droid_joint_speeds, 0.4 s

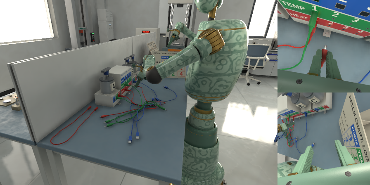R joints -15 68 51 106 -111 121 141, 353 -458 314, 35 55 -75, 26 -83 -49, 50. L joints 60 24 -76 104 69 -109 112, 489 76 76, 43 2 -90, 6 -100 1, 12. Torso joints 386. Base. Camera 122 1119 499, 29 -87 -40, -95 -32 1

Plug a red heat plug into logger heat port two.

[0.00, 0.00, 0.00, 0.00, 0.00, 0.00, 0.00, 0.54, -0.02, -0.09, 0.02, -0.40, -0.19, 0.39, -0.43, 1.00, 0.000, 0.000, 0.000, 0.000]
